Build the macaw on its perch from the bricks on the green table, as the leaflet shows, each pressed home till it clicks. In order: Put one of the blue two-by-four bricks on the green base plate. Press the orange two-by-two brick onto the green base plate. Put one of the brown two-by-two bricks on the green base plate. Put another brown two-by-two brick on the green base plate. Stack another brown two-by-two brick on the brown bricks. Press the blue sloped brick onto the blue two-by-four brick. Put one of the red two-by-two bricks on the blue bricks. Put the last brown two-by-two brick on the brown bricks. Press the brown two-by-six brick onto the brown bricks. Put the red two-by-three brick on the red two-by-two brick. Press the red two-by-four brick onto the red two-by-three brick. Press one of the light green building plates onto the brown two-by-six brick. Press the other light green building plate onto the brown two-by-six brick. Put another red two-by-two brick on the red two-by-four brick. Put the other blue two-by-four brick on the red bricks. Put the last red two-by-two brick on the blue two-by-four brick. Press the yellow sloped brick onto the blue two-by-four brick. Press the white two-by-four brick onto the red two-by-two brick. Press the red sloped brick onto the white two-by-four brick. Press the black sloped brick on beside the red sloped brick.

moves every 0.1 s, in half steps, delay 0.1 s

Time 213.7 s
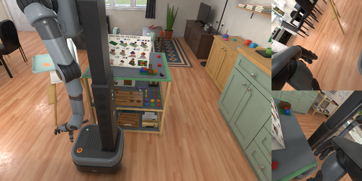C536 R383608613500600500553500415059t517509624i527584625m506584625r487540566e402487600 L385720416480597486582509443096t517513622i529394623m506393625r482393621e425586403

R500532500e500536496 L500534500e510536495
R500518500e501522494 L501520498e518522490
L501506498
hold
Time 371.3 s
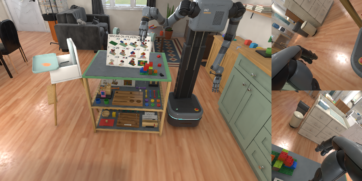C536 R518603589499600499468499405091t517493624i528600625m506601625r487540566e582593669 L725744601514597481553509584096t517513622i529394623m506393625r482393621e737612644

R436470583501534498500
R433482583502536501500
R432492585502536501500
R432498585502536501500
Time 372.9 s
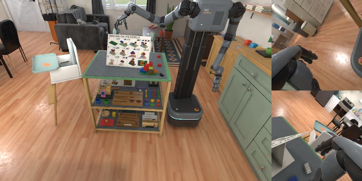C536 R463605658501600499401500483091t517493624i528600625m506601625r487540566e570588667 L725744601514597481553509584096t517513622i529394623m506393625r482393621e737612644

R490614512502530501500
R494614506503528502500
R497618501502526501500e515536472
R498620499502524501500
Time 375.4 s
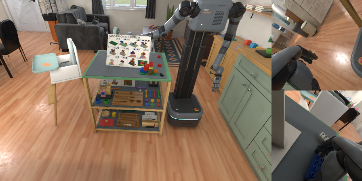C536 R458672661500600500403500523070t517503624i528593625m506588625r487540566e569605647 L725744601514597481553509584096t517513622i529394623m506393625r482393621e737612644

Rt500503500m500495500
Rt500503500i500498500m500495500
Rt500498500m500500499
Rm500501500
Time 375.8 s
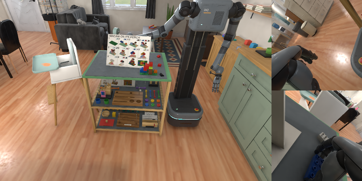C536 R458672661500600500403500523065t517506624i528591625m506583625r487540566e569605647 L724744601514597481553509584096t517513622i529394623m506393625r482393621e737612644

Ri500498500
Ri500498499
R500498500t500499500
R500486500i500497500
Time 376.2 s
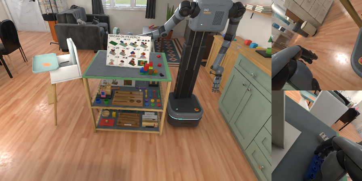C536 R458672661500600500403500523066t517504624i527588625m506584625r487540566e569605647 L724744601514597481553509584096t517513622i529394623m506393625r482393621e737612644

R500470500t500499500i499495500
R506446501500498500500t500499500i499495500
R514422504500494500500t500499500i500495500
R529406506498490499500t500499500i500495500
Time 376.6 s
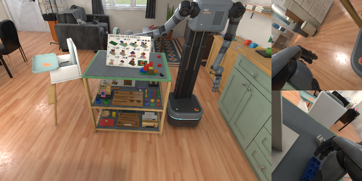C536 R459666661500600500403500522064t517503624i527584625m506584625r487540566e571605649 L724744601514597481553509584096t517513622i529394623m506393625r482393621e737612644

R540394508498484499500t500499500i500495500
R546394510500480500500t500499500i500495500
R549394509500476500500t500498500i500495500
R548392506498474499500i500495500
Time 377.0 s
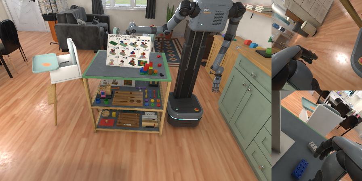C536 R466645663499600500401499512062t517502624i526578625m506584625r487540566e581602660 L725744601514597481553509584096t517513622i529394623m506393625r482393621e737612644

R546394505499474497500i500495500
R546396503499472497500t500499500i500495500
R545396500498470499500t500498500i500495500e515474528
R545396493498468499500i500495500e507484516
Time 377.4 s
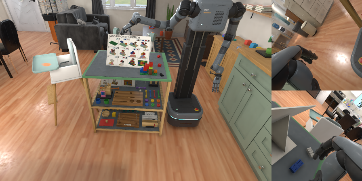C536 R477622664499600501400499492061t517500624i526571625m506584625r487540566e588595670 L725744601514597481553509584096t517513622i529394623m506393625r482393621e737612644

R542400482499468497500i500495500e494490506
R535404463499468497500t500499500i500495500e479492499
R527416442498466499500t500498500i499495500e473488502
R512442418498464499500i499495500e467486500
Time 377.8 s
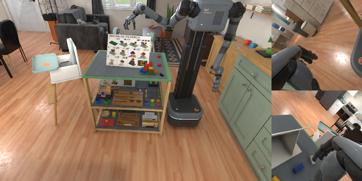C536 R486601660499600501405499470060t517498624i525565625m506584625r487540566e588593672 L725744601514597481553509584096t517513622i529394623m506393625r482393621e737612644

R499466400499464497500i499494500
R488490391499466497500t500499500i499494500
R486506390498466499500i499494500
R491512390498466499500i499494500
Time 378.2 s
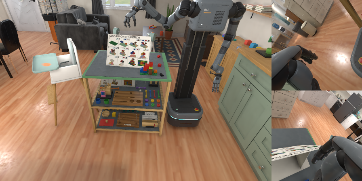C536 R487592640500600500416500446059t516496624i524558625m506584625r487540566e580591670 L725744601514597481553509584096t517513622i529394623m506393625r482393621e737612644

R500512391500464500500t501505501i500497499m500497499
R510510393500466500500t501519502i499492496m500490498r500500498
R520510392497466501500t500503500i500498500m500495500r500500501
R529508393497466501500m500496500r500500501
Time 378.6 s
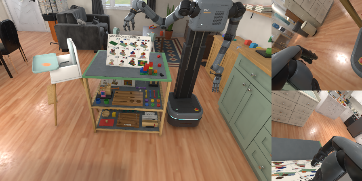C536 R487595617500600501432501426047t517502625i524551623m506580624r487540566e572591666 L724744601514597481553509584096t517513622i529394623m506393625r482393621e737612644

R535506395500468500500t500494498m500496501
R544506400500468500500t500499499
R550506402498468499500t500502499m500496500
R556508403498470499500t500505500m500495500
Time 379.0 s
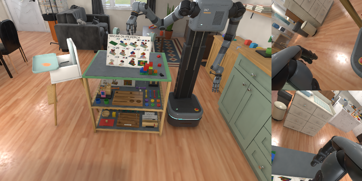C536 R494597594500600501453501412045t517501624i524551625m506574625r487540567e567593661 L724744601514597481553509584096t517513622i529394623m506393625r482393621e737612644

R561512406500472500500t500506500m500495500
R562524412500472500500t500507500m500495500
R565536416498472499500t500507500m500495500
R564556432498476499500t500509500m500495500
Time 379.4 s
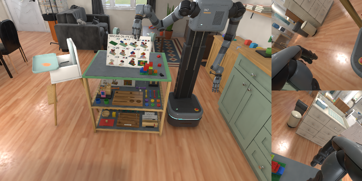C536 R507600574500600501473501404036t517507624i524551625m506568625r487540567e564594656 L725744601514597481553509584096t517513622i529394623m506393625r482393621e737612644

R560578450500478500500t500509500m500495500
R552594474497480501500t500509500m500495500
R546604491498482499500t500508500m500495500
R538604503500488500500t500508500m500495500
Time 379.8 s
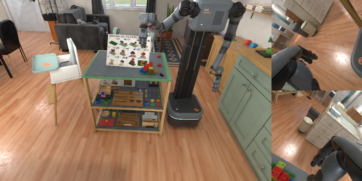C536 R520616563500600500490500401022t517518624i524551625m506562625r487540567e569599654 L725744601514597481553509584096t517513622i529394623m506393625r482393621e737612644

R531600510t500507500m500495500
R526586511t500507500m500495500
R522568509t500507500m500495500
R515544507t500507500m500495500
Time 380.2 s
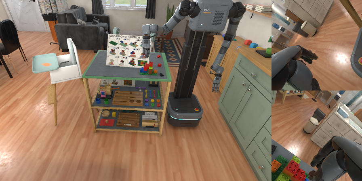C536 R527637564500600500495500400010t517527624i524551625m506556625r487540567e580603658 L725744601514597481553509584096t517513622i529394623m506393625r482393621e737612644

R507528504t500506500
R503514502t500506500
Rt500506500
Rt500506500
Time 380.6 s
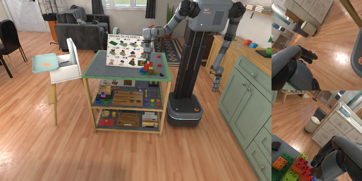C536 R530644565500600500495500400000t517535624i524551625m506551625r487540567e583604658 L725744601514597481553509584096t517513622i529394623m506393625r482393621e737612644

Rt500506500
R500496500t500504498i500498499m500499499
R495488504t500492501i501510502m500511502
R490476512t500469502i502527503m500533503
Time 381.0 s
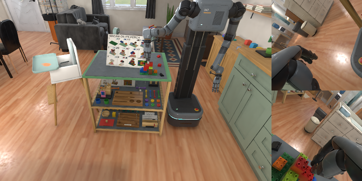C536 R530644565500600500495500400000t517540624i524552625m506551625r487540567e583604658 L725744601514597481553509584096t517513622i529394623m506393625r482393621e737612644

R482454524500502500500t500456501i504545500m500543501e494490510
R476432535500504500500t500464498
R471414543500510500500t500480497i502522496m500520496
R467408548500518500500i501508498m500509498
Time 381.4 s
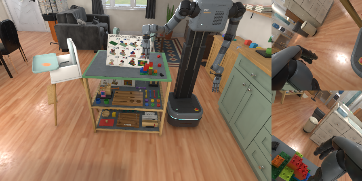C536 R526634570500600500493500400075t517501625i528593627m506592627r487540567e582601661 L724744601514597481553509584096t517513622i529394623m506393625r482393621e737612644

R465406551501522498500
R462406554501526498500
R458412556500528500500
R456418562500530500500
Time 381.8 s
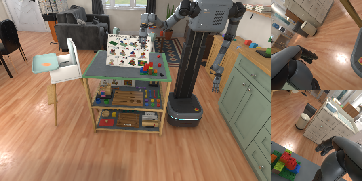C536 R518614581500600500478500402091t517493623i529601625m506600625r487540567e579596665 L725744601514597481553509584096t517513622i529394623m506393625r482393621e737612644

R452430569500530500500
R445444576500532500500
R442460582500534500500
R440474585500536500500
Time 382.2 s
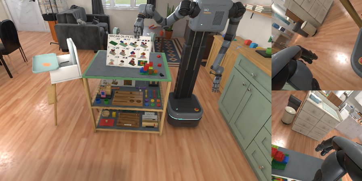C536 R508599595500600500456500410091t517493623i529601625m506600625r487540567e577591669 L725744601514597481553509584096t517513622i529394623m506393625r482393621e737612644

R439488587500536500500
R438496588502536501500e500508493
R439500589502536501500e495518482
R440502585500536500500e492508490
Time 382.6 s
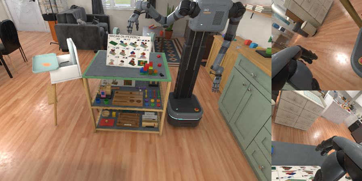C536 R494595614500600500434500425091t517493623i529601625m506600625r487540567e578590670 L725744601514597481553509584096t517513622i529394623m506393625r482393621e737612644

R439502587500538500500e490494501
R438500588502538501500
R439498587502536501500
R439502587502536501500
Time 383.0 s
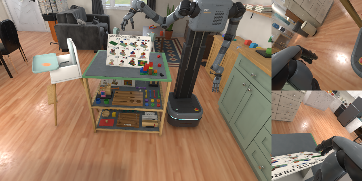C536 R481595633501600499416500446091t517493623i529601625m506600625r487540567e575589669 L724744601514597481553509584096t517513622i529394623m506393625r482393621e737612644

R440512585502538501500
R442526582502538501500
R449550570503534502500
R457574558503534502500
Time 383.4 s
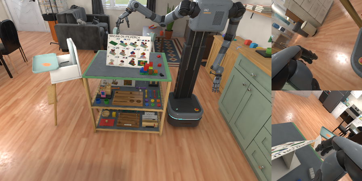C536 R468597651501600499404501471091t517493623i529601625m506600625r487540567e571586669 L725744601514597481553509584096t517513622i529394623m506393625r482393621e737612644

R470594540501534503500
R480606525501532503500
R490612512502530501500
R494614506502528501500
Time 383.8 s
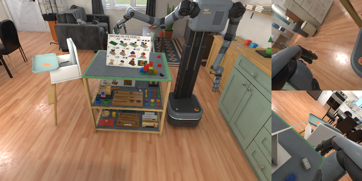C536 R460616661500600499400500496091t517493623i529601625m506600625r487540567e571591665 L724744601514597481553509584096t517513622i529394623m506393625r482393621e737612644

R497616501502526501500e514536471
R499616497502524501500e511532471
R499614497502520501500
R500608496502516501500
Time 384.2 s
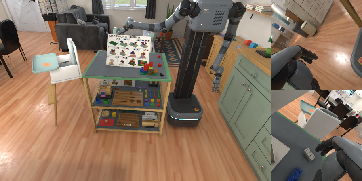C536 R460640663501600499401501516091t517493623i529601625m506600625r487540567e573599659 L725744601514597481553509584096t517513622i529394623m506393625r482393621e737612644

R500594496
R500574496502502501500
R502548497
R502530497
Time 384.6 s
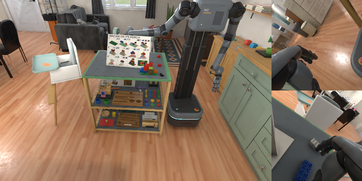C536 R459660663500600500403501524091t517493623i529601625m506600625r487540567e573603652 L724744601514597481553509584096t517513622i529394623m506393625r482393621e737612644

R501514498
hold
hold
hold
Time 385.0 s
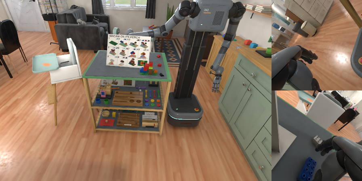C536 R460664662500600500403500524091t517493623i529601625m506600625r487540567e572604651 L725744601514597481553509584096t517513622i529394623m506393625r482393621e737612644

R499508497t500502500i500499500
R497518493t500508502i500496501m500497500r500500499
R498528492t500503500i500498500m500498500r500500501
R499534494t500504501i500498501r500500499
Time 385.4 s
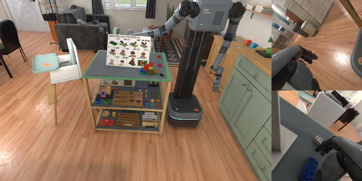C536 R459666661500600500403500524085t517497624i528598625m506599625r487540566e572604650 L725744601514597481553509584096t517513622i529394623m506393625r482393621e737612644

R501532498500502500500t500511501i500495501m500495500r500500498
R500524500t500499500i500500499m500499500r500500499
R500512500t500505500i500497500m500496500r500500499
R500504500t500493498i500502499m500501500r500500502
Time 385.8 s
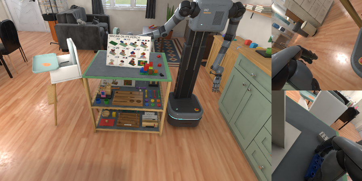C536 R459672661500600500403500524077t517502625i528596625m506596625r487540565e570605648 L724744601514597481553509584096t517513622i529394623m506393625r482393621e737612644

hold
hold
Rt500502500i500498500m500497500
Rt500506500i500495500m500495500
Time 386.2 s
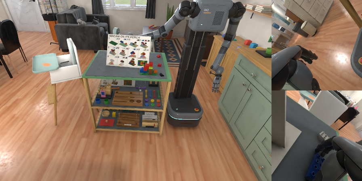C536 R459673661500600500403500524083t517497623i528597625m506596625r487540567e570605647 L725744601514597481553509584096t517513622i529394623m506393625r482393621e737612644

hold
Rt500505500i500495500m500495500
Rt500505500i500495500m500495500
Rt500505500i500495500m500495500
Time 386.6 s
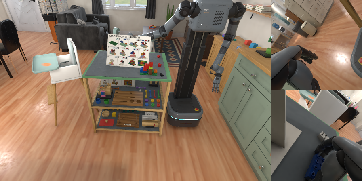C536 R459673661500600500403500524070t517504623i528590625m506590625r487540567e570605647 L725744601514597481553509584096t517513622i529394623m506393625r482393621e737612644

Rt500505500i500495500m500495500
Rt500505500i500495500m500495500
Rt500499500i500495500m500499500
Rt500506500i500498500m500498499r500500499
Rt501519499i500493500m500492499r500500497
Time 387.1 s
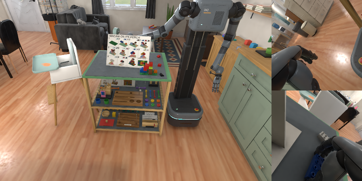C536 R459673661500600500403500524061t517507623i527585625m506585625r487540567e570605647 L724744601514597481553509584096t517513622i529394623m506393625r482393621e737612644

Rt502532495i499487499m500487497
Rt503533494i499485499m500485497r500500497
Rt503533493i499483498m500483496r500500497
Rt503532494i499482498r500500497
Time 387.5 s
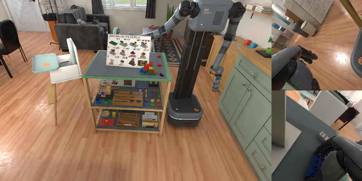C536 R459673661500600500403500524058t516511624i527585625m506585624r487540564e570605647 L724744601514597481553509584096t517513622i529394623m506393625r482393621e737612644

Rr500500497
Rm500483497r500500497
hold
Rr500501497
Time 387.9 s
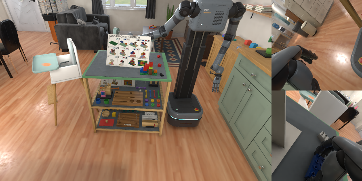C536 R459673661500600500403500524057t516510624i527584625m506585624r487540560e570605647 L725744601514597481553509584096t517513622i529394623m506393625r482393621e737612644

hold
hold
Ri499483498r500501499
hold
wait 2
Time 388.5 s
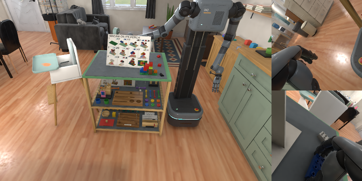C536 R459673661500600500403500524057t516510624i527584625m506585624r487542557e570605647 L725744601514597481553509584096t517513622i529394623m506393625r482393621e737612644

hold
R500498500
R500492500
R500484500
R500476500
R500468500
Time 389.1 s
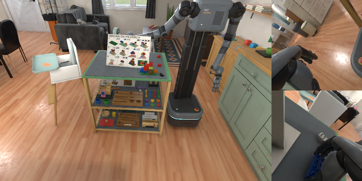C536 R459670661500600500403500524057t516510624i527584625m506585624r487542557e571605648 L724744601514597481553509584096t517513622i529394623m506393625r482393621e737612644

R500462500
R500464500
R502476501
hold
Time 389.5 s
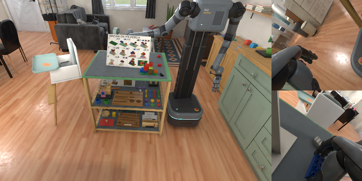C536 R459663661500600500403500524057t516510624i527584625m506585624r487542557e572604650 L725744601514597481553509584096t517513622i529394623m506393625r482393621e737612644

hold
hold
hold
R499488502500498500500
R500470507500496500500
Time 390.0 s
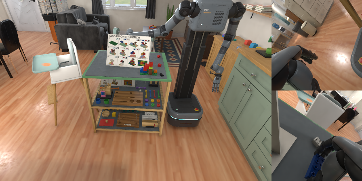C536 R459663661500600500403500524057t516510624i527584625m506585624r487542557e572604651 L724744601514597481553509584096t517513622i529394623m506393625r482393621e737612644

R501444517500492500500
R501420524500488500500
R500398526500482500500
R499386528500476500500
